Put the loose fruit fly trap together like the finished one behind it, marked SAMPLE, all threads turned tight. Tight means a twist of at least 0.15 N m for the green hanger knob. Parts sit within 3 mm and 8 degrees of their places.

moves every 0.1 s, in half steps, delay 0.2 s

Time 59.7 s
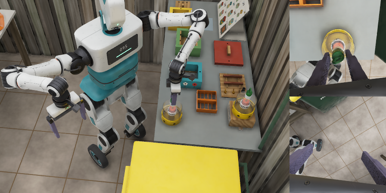C552 R415796441500600500427500431128e355755477 L534851521500600500502500400041e566763585

hold
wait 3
L500504500
L500508500500508500490e500498500
L500508500498544501500e501502502
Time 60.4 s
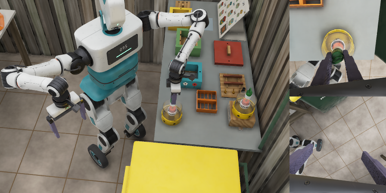C552 R415796441500600500427500431128e355755477 L534851521500600500502500400029e566763585

L500508500498582501500e503512500
L501508502500600500500e504514502
L501508502500604500500e504514502
L500508500500604500500e504514502
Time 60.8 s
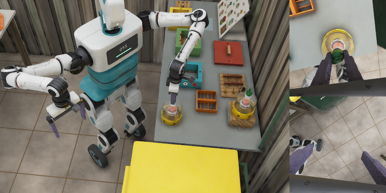C552 R415796441500600500427500431128e355755477 L534851521500600500472500404029e567763585

L500508500500604500500e504512502
L500508500500604500500e504512502
L500508500500606500500e504512502
L500508500501606502500e503512500
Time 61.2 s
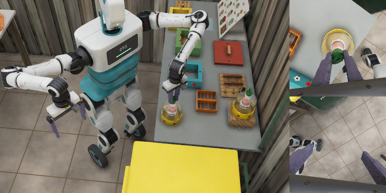C552 R415796441500600500427500431128e355755477 L535851521500600500413500451029e567765585

L498508501501604502500e503512500
L498508501498604501500e504512505
L498508501500606503500e504512505
L498508501501606502500e503512500
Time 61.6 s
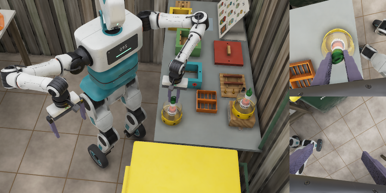C552 R415796441500600500427500431128e355755477 L535852521501600500403500526029e568767586

L498508501500604500500e502512499
L500508503501604502500e502512499
L498508501501604502500e502512499
L500508503500606500500e503510503
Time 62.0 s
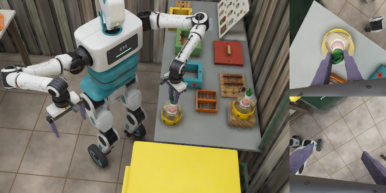C552 R415796441500600500427500431128e355755476 L535852521500600500449500586029e568769586

L500508503501606502500e502512499
L498508501501604502500e502510499
L500508503500604500500e503510503
L500508503500606500500e503510503
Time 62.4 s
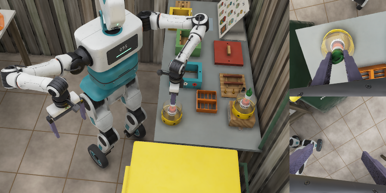C552 R415796441500600500427500431128e355755477 L534852521500600500524500597029e569770586

L501508502501606502500e500508497
L500508503501604502500e500508497
L500506503500604500500e503510503
L500506503500604500500
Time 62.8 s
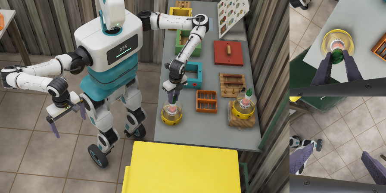C552 R415796441500600500427500431128e355755477 L534852521500600500585500552029e569771586

L501504502500598500512
L501504502500562500500
L500504500500524500500
hold
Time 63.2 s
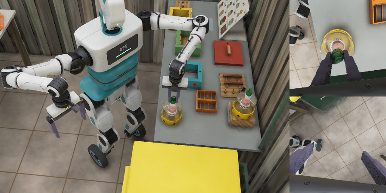C552 R415796441500600500427500431128e355755476 L534852521500600500598500480029e569773587

hold
hold
L500498500500492500500e500490503
L500498500500456500500e500488503
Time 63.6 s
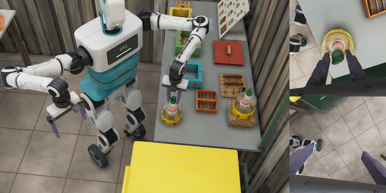C552 R415796441500600500427500431128e355755477 L534852521500600500595500470041e569774586

L500498500500418500500
L498498501500402500500
L500496500500398500500e500492503
L500496500500396500500
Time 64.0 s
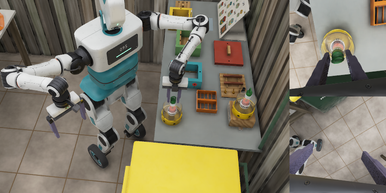C552 R415796441500600500427500431128e355755477 L534852521500600500600500501041e569772587

L500496500500396500500
L500498500500396500500e497490497
L500498500500396500500
L500496500500398500500
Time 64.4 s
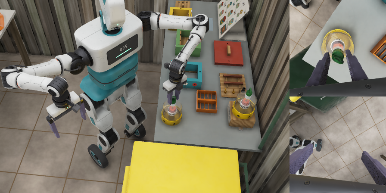C552 R415796441500600500427500431128e355755477 L534851521500600500571500570041e569771587

L500496500501398502500e498490501
L500496500500396500500
L500498500502396499500
L500498500502398499500e497488497
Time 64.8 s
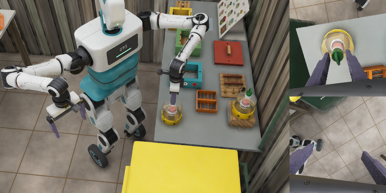C552 R415796441500600500427500431128e355755477 L534850521500600500502500600041e569769587

L500498500500398500500
L500496500500396500500
L500496500500396500500e497488500
L500496500500398500500
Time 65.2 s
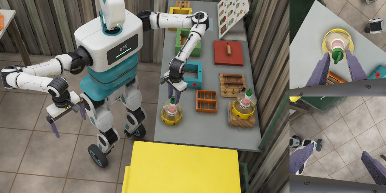C552 R415796441500600500427500431128e355755477 L534850521500600500431500573041e568767586

L500498500500398500500e496486498
L500498500500396500500
L500496500500396500500
L500496500500396500500e496486498
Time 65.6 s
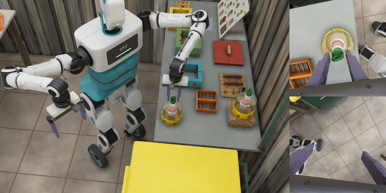C552 R415796441500600500427500431128e355755477 L535849521500600500400500504041e567765586

L500496500500398500500
L500496500500398500500e494484500
L500498500500396500500
L500498500500396500500e494484500
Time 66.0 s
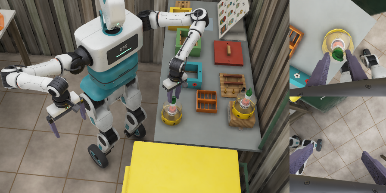C552 R415796441500600500427500431128e355755476 L534848521500600500426500433041e567762586

L500496500500404500500
L500498500500440500500
hold
hold
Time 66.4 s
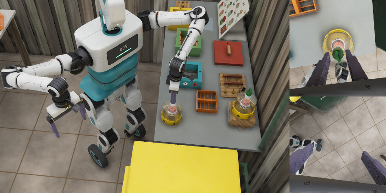C552 R415796441500600500427500431128e355755477 L535848521500600500492500400041e565759586

L500500500500500500460
hold
hold
hold
hold
